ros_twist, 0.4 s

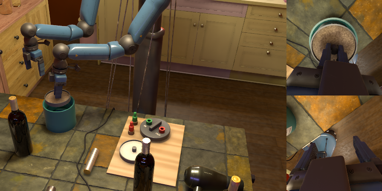R 465 -326 186, 0 0 -100, 0 -100 0, 94. L 541 -80 179, 15 -9 -99, -54 -84 0, 19. Base. Camera 1361 918 1072, -69 -43 -58, -56 82 5

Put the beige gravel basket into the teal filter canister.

right_twist: {linear: {x: 0.000, y: 0.000, z: 0.000}, angular: {x: 0.00, y: 0.00, z: 0.00}}
right_gripper: {position: 0.094}
left_twist: {linear: {x: 0.001, y: -0.001, z: -0.022}, angular: {x: 0.00, y: 0.00, z: 0.00}}
left_gripper: {position: 0.000}
cmd_vel: {linear: {x: 0.000, y: 0.000}, angular: {z: 0.000}}
